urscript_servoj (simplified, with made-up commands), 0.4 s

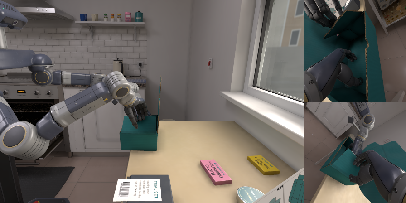R joints 27 72 -47 63 87 -82 -65, 618 -106 948, 28 14 -95, 6 98 17, 37, tips 15 21 124, 21 72 125, 4 74 126, -12 74 121, -28 76 109. L joints 22 82 -88 60 94 -50 -35, 639 38 838, 17 6 -98, -41 91 -2, 67, tips 14 -6 124, 24 -88 125, 7 -89 125, -9 -40 64, -21 -39 58. Torso joints 475. Base. Camera 662 -822 1231, 3 96 -26, 100 -3 1
right: servoj([0.4768, 1.2487, -0.8234, 1.1079, 1.5103, -1.4239, -1.1349])
right: rq_move(158)
right: set_thumb([0.015, 0.021, 0.124])
right: set_index([0.021, 0.072, 0.125])
right: set_middle([0.004, 0.074, 0.126])
right: set_ring([-0.012, 0.074, 0.121])
right: set_little([-0.028, 0.076, 0.109])
left: servoj([0.3795, 1.4325, -1.5432, 1.0511, 1.6467, -0.8692, -0.6178])
left: rq_move(77)
left: set_thumb([0.014, -0.006, 0.124])
left: set_index([0.024, -0.088, 0.125])
left: set_middle([0.007, -0.089, 0.125])
left: set_ring([-0.009, -0.040, 0.064])
left: set_little([-0.021, -0.039, 0.058])
set_torso([0.475])
set_base([0.000, 0.000, 0.0000])

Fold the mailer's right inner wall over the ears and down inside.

right: servoj([0.4547, 1.1876, -0.8087, 1.0200, 1.5403, -1.4207, -1.2108])
right: rq_move(153)
right: set_thumb([0.015, 0.020, 0.125])
right: set_index([0.022, 0.074, 0.126])
right: set_ring([-0.013, 0.074, 0.121])
left: servoj([0.3718, 1.4279, -1.5539, 1.0376, 1.6389, -0.8713, -0.6184])
left: rq_move(75)
left: set_thumb([0.015, -0.006, 0.125])
left: set_index([0.023, -0.088, 0.126])
left: set_middle([0.007, -0.088, 0.125])
left: set_ring([-0.010, -0.040, 0.064])
set_base([0.000, 0.000, 0.0001])
